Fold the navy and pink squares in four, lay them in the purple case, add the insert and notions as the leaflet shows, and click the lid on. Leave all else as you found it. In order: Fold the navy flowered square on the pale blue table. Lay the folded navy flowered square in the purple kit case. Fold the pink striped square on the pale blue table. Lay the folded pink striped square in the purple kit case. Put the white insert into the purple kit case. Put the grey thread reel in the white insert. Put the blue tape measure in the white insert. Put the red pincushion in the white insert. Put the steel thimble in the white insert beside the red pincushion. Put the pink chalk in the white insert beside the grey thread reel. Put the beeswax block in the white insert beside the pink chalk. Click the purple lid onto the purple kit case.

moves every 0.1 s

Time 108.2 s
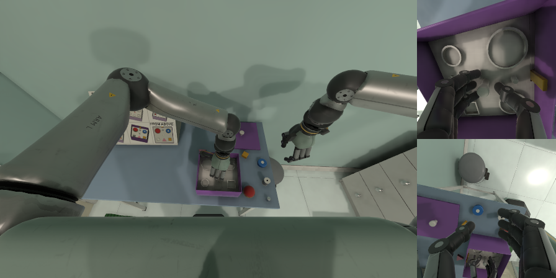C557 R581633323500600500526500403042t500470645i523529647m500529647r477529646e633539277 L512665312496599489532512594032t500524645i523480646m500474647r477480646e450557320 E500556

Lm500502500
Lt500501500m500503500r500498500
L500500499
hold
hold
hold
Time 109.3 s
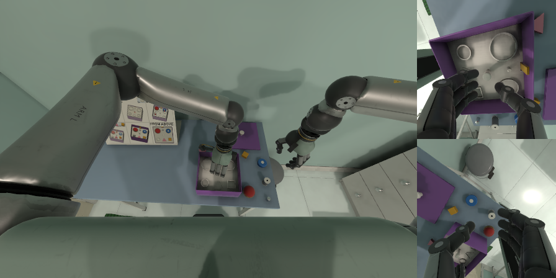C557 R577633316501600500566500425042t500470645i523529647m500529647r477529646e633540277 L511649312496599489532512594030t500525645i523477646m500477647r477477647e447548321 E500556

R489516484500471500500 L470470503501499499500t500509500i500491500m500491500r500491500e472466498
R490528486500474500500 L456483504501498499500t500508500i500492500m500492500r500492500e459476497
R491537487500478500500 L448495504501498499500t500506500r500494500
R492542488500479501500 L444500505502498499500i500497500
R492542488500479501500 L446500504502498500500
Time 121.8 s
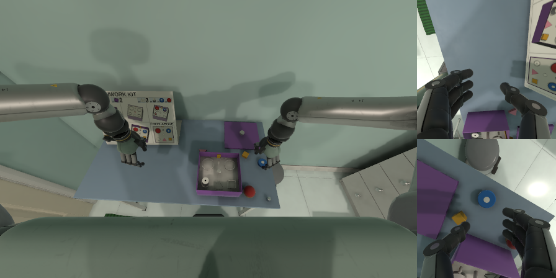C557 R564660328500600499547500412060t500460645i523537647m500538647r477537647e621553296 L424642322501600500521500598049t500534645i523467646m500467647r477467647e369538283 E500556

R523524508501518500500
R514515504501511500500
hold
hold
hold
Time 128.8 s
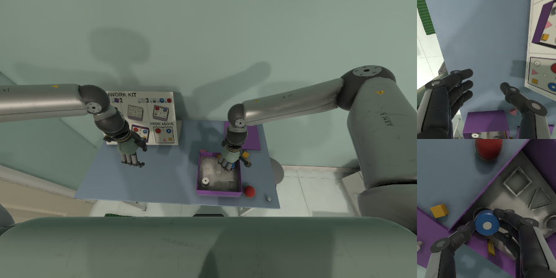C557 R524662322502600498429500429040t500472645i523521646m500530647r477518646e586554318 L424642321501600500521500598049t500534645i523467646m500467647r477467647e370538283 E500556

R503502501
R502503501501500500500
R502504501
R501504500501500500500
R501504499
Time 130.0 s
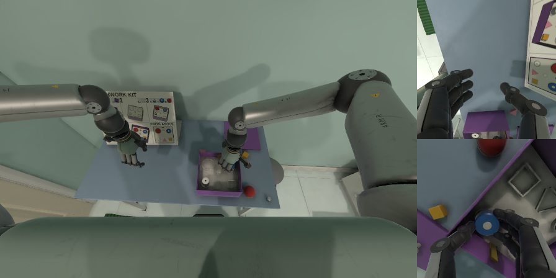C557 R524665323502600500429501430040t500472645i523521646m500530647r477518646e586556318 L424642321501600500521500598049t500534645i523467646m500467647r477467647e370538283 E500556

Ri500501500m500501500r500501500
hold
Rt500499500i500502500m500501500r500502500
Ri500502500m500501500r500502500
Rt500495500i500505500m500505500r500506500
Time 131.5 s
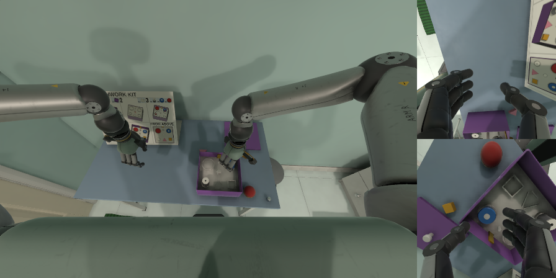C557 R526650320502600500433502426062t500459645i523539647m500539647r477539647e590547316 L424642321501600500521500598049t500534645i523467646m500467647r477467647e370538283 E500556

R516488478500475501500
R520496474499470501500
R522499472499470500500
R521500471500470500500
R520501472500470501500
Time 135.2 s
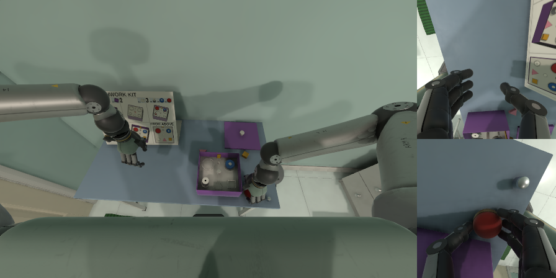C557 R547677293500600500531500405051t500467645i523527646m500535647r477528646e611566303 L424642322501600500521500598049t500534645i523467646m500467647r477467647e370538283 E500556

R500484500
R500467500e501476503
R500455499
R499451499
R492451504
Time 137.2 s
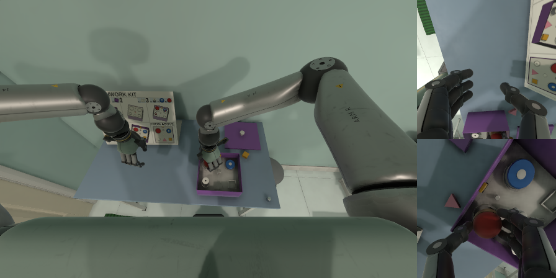C557 R498659322500600504562504421051t500467645i523527646m500535647r477527646e563552322 L424642321501600500521500598049t500534645i523467646m500467647r477467647e370538283 E500556

R501506499501500500500
R501502499
hold
hold
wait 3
R501500499500499501500
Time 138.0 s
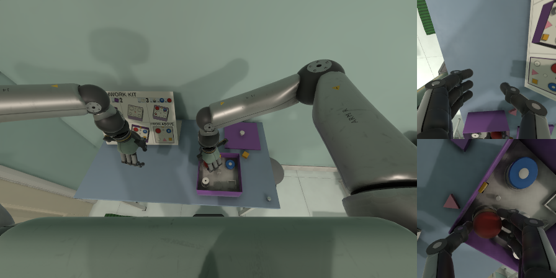C557 R498661322500600505562504421051t500467645i523527646m500535647r477527646e563553322 L424642321501600500521500598049t500534645i523467646m500467647r477467647e370538283 E500556

R500501500499498502500
R499503501499497502500
R498503501499496502500
R499503500500497502500
R500504499
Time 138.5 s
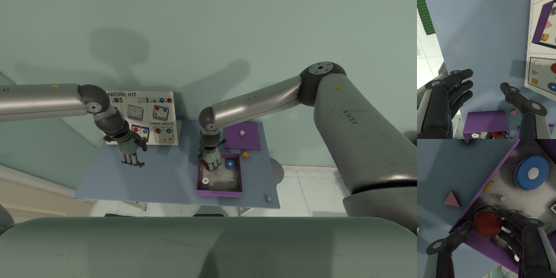C557 R497662323496600504566505425051t500467645i523527646m500535647r477527646e564554322 L424642321501600500521500598049t500534645i523467646m500467647r477467647e370538283 E500556

R500505498
R500504499
R501503500
R501501499
hold
hold
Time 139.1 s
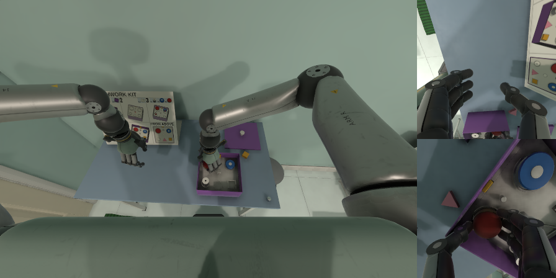C557 R497665323496600504565505425051t500467645i523527646m500535647r477527646e564556322 L424642321501600500521500598049t500534645i523467646m500467647r477467647e370538283 E500556

Rt500509499i500498499m500490498r500497499
R501499499500501500500t500504499i500499499m500495499r500498499
Rt500500499i500500501m500500501r500501500
R501499499500501500500t500499500i500501500m500501500
Ri500501500m500501500r500501500
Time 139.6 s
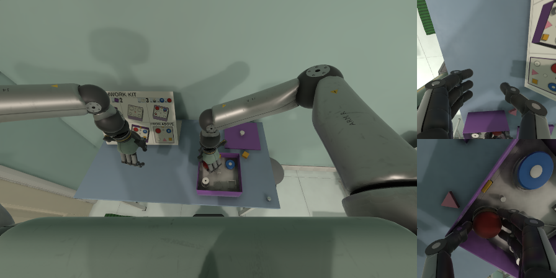C557 R497665323496600504564505424054t500465645i523528646m500537647r477528646e564556322 L424642321501600500521500598049t500534645i523467646m500467647r477467647e370538283 E500556

Rt500499500i500501500m500501500r500501500
Rt500499500i500502500m500502500r500502500
Rt500495500i500506500m500505500r500506500
Ri500509500m500504499r500509500
Rt500497500m500502499
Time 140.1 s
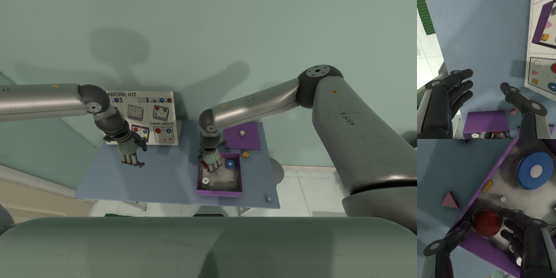C557 R497665323496600504564505424061t500462645i523533646m500540647r477533646e564556322 L424642321501600500521500598049t500534645i523467646m500467647r477467647e370538283 E500556

Ri500505500m500499499
R501496499m500498500
R501483499m500498500
R503469498t500502500i500498500r500498500
R516466491499498500500t500505500i500495500m500496500r500495500
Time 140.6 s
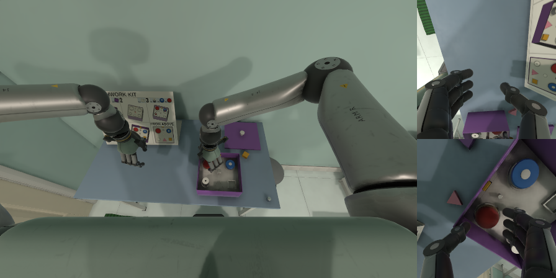C557 R498656322496600504565505424059t500462645i523537646m500539647r477537646e566552322 L424642321501600500521500598049t500534645i523467646m500467647r477467647e370538283 E500556

R531471482499495500500t500509500i500491500m500492500r500491500
R543484476499493499500t500511500i500489500m500490500r500489500e538484493
R548495473499492499500t500511500i500490500m500488500r500490500e540491490 Le500501501
R550500472499492499500t500505500i500495500m500495500r500495500e543496487
R549500472499492499500t500504500i500496500m500495500r500496500e544498484
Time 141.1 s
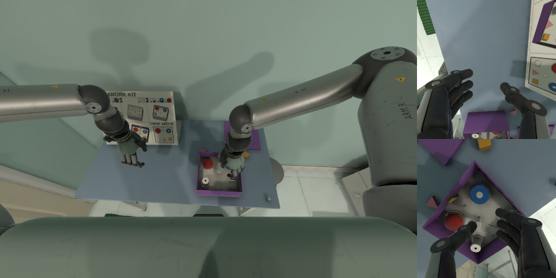C557 R522650310497600502574504433036t500473645i523525646m500527647r477525646e586544317 L424642321501600500521500598049t500534645i523467646m500467647r477467647e369539283 E500556

R549499472499492499500i500499500m500499500r500499500e544496481
R550500471499492499500t500505499i500498500m500497500r500498500e545498477
R550500472499492499500t500501500i500499500r500499500e547501472
R548502472499493499500t500502500i500498500
R545509473499493499500t500499500i500500501m500499500
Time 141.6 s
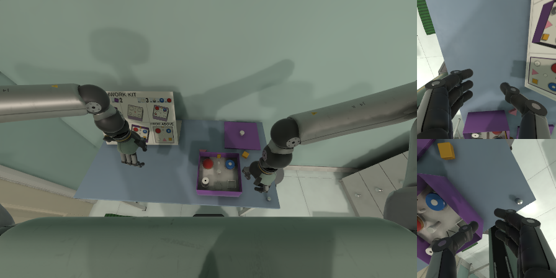C557 R546651297498600501583502444030t500476645i523523646m500524647r477523646e612544304 L424642322501600500521500598049t500534645i523467646m500467647r477467647e369539283 E500556

R542516476499493499500i500501500e544522460
R537523479500494499500i500501500e538527460
R532528481500495499500e532529461
R527528484500495499500e524528463
R523526486500496499500e519524466
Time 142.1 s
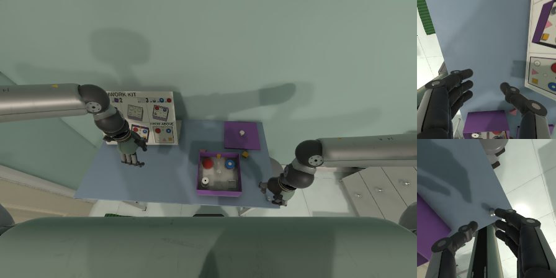C557 R566664286500600500589500454031t500475644i523523647m500523647r477523646e631558282 L424642322501600500521500598049t500534645i523467646m500467647r477467647e369539283 E500556

R514515492500498499500e510513480
hold
hold
hold
hold
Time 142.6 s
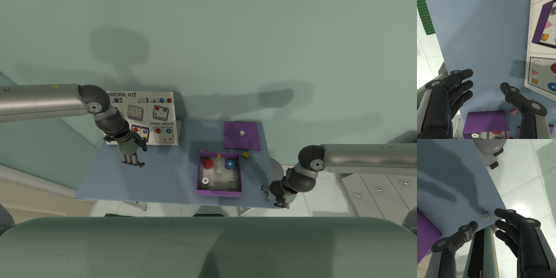C557 R569668285500600500589500455031t500475644i523523647m500523647r477523646e634561277 L424642322501600500521500598049t500534645i523467646m500467647r477467647e369539283 E500556

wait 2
R500500499
R500501499
R500508499
R500515499
R499517499
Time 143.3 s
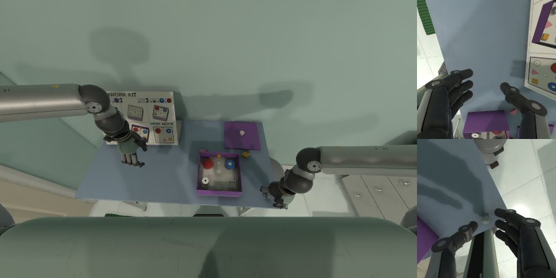C557 R569672285500600500589500455031t500475644i523523647m500523647r477523646e634563278 L424642322501600500521500598049t500534645i523467646m500467647r477467647e369539283 E500556

R500515499t500501500i500498500m500498500r500499500
R500510499t500504500i500495500m500495500r500496500
R500505499i500495500r500496500
R500502499t500504500i500495500m500495500r500496500
Rt500504500i500495500m500495500r500496500
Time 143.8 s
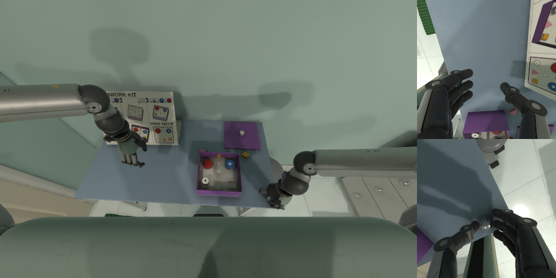C557 R568676285500600500589500455021t500479644i523518647m500518647r477519646e633566278 L424642322501600500521500598049t500534645i523467646m500467647r477467647e369539283 E500556

Rt500504500i500495500m500495500r500496500
Rt500504500i500495500m500495500r500496500
Rt500504500i500495500m500495500r500496500
Rt500499500i500496500m500500499r500496500
Rm500500499r500496500
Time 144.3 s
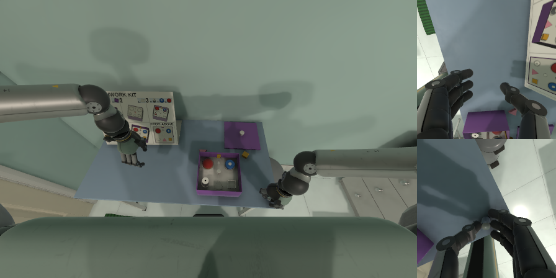C557 R568676285500600500589500455016t500481645i523511647m500515647r477513646e633566278 L424642322501600500521500598049t500534645i523467646m500467647r477467647e369539283 E500556

Rt500502499m500497499r500500499
Rt500507498i500498499m500495499r500499499
Rt500510497i500496498m500493498r500498499
Rt500510497m500493498
Rm500492498
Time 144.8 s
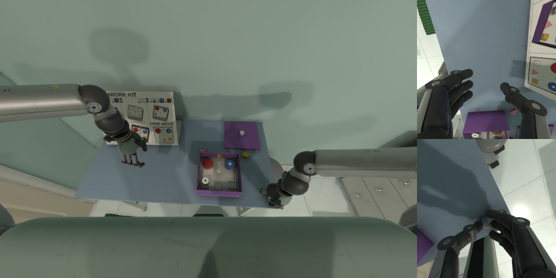C557 R568676285500600500589500455013t500485644i523507645m500515647r477511645e633566278 L424642322501600500521500598049t500534645i523467646m500467647r477467647e369539283 E500556

R498497501t500507498m500490497r500498500
R489488507500499500500t500505499m500490497r500499500
R479478514t500501500i500501501m500491497r500501501
R471470519500499500500t500501500i500502501r500502501
R468466522500498499500m500492497e471483542
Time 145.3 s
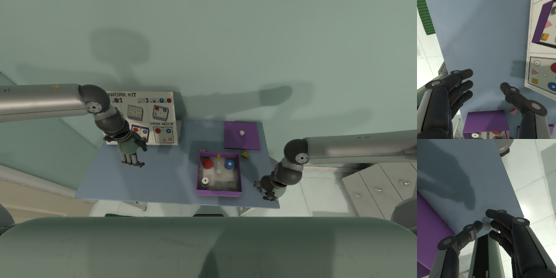C557 R559666291500600500590500456014t500483645i523508646m500515647r477511646e627563287 L424642322501600500521500598049t500534645i523467646m500467647r477467647e369539283 E500556

R467465523m500493498
R466465523500498499500r500501500
R464469523499498500500m500494498e463470536
R462474525499498500500e459469533
R460483528e454474530
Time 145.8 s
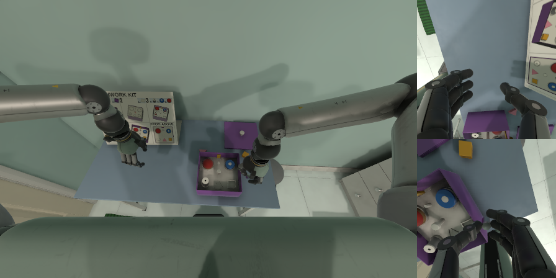C557 R539650304501600499591499460014t500483645i523509646m500515647r477512646e608550307 L424642322501600500521500598049t500534645i523467646m500467647r477467647e369539283 E500556

R458491529500498500500e453480526
R458497530500497500500e453491522
R459502528500498500500e456501518
R463508525500498500500e459507515
R467513522500498500500e462511512
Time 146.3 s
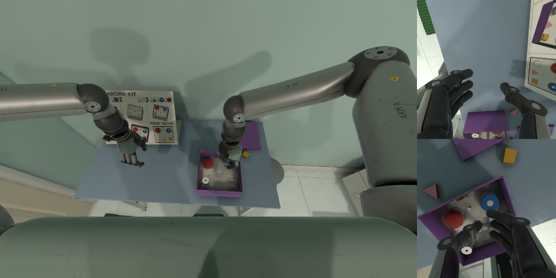C557 R519650318502600498593497463014t500483645i523509646m500515647r477512646e584545318 L424641321501600500521500598049t500534645i523467646m500467647r477467647e370538282 E500556

R474514517e471509509
R483514512501499500500t500505498m500493497r500499499e478510505
R491512507i500499500m500492497
R498512501t500503499i500501500m500494498r500501500
R501505499
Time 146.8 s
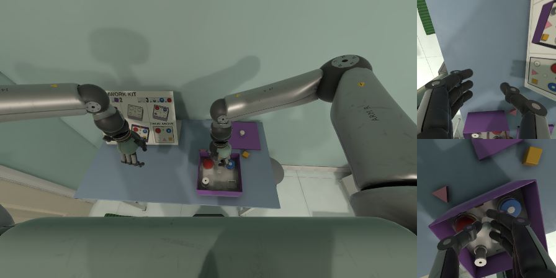C557 R510658324503600499593497464014t500483645i523509646m500515647r477511645e573550321 L424642321501600500521500598049t500534645i523467646m500467647r477467647e370539282 E500556

hold
R501500499
hold
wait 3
R501500500
R501502501499500500500
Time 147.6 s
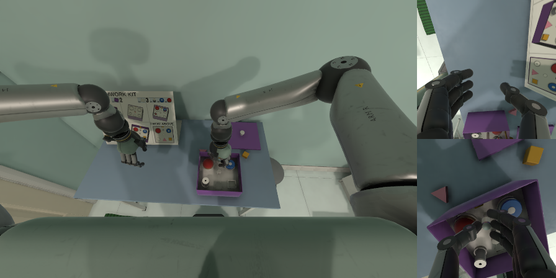C557 R510658324502600499593497464014t500483645i523509646m500515647r477512646e573551321 L424642321501600500521500598049t500534645i523467646m500467647r477467647e370539283 E500556

R501504501499500499500
R501504501
R500504501
R501505500
R501505498
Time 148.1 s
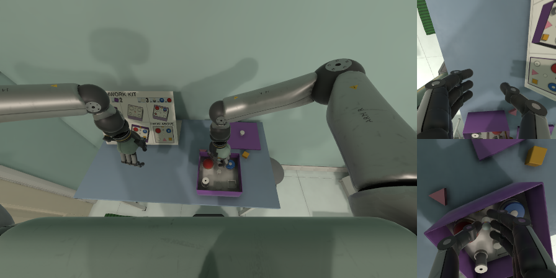C557 R510661325504600498593496464014t500483645i523509646m500515647r477512646e572552321 L424642321501600500521500598049t500534645i523467646m500467647r477467647e370539283 E500556

R501505498
R500505499
R500505500
R501504499
hold
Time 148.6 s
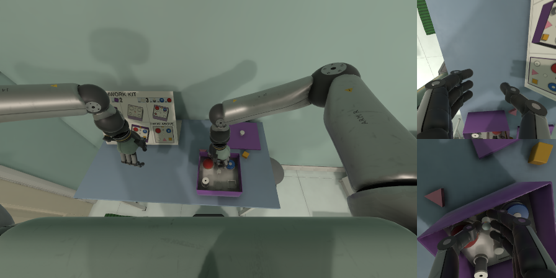C557 R510664325503600498593496464014t500483645i523509646m500515647r477512646e571554321 L424642321501600500521500598049t500534645i523467646m500467647r477467647e370539283 E500556

hold
hold
R501499500500501500500t500501500m500497499
R501499500500502500500t500499500m500499500
Ri500501500m500501500
